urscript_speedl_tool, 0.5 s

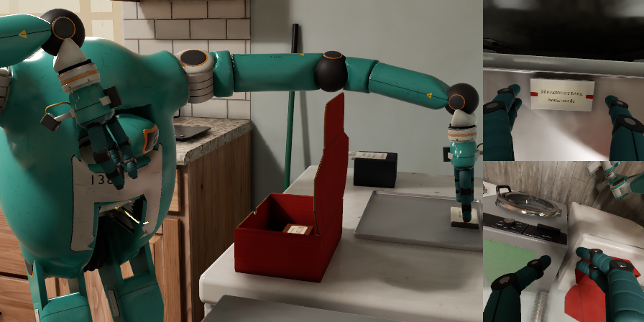R -191 229 893, 35 94 -4, 1 4 100, 37, tips 0 -28 145, 12 27 146, -12 27 146. L 496 393 1249, 11 99 -3, -32 0 -95, 126, tips 0 74 146, 12 -73 147, -12 -73 147. Base. Camera 435, 0 23 97, 100 1 0

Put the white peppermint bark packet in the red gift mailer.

speedl(in_tool([0.000, 0.000, 0.000, 0.00, 0.00, 0.00]), a=5) # right
rq_move(179) # right
set_thumb([0.000, 0.000, 0.000]) # right
set_index([0.000, 0.000, 0.000]) # right
set_middle([0.000, 0.000, 0.000]) # right
speedl(in_tool([-0.002, 0.001, 0.024, 0.00, 0.00, 0.00]), a=5) # left
rq_move(0) # left
set_thumb([0.000, 0.000, 0.000]) # left
set_index([0.000, 0.000, 0.000]) # left
set_middle([0.000, 0.000, 0.000]) # left
set_base([0.000, 0.000, 0.000])
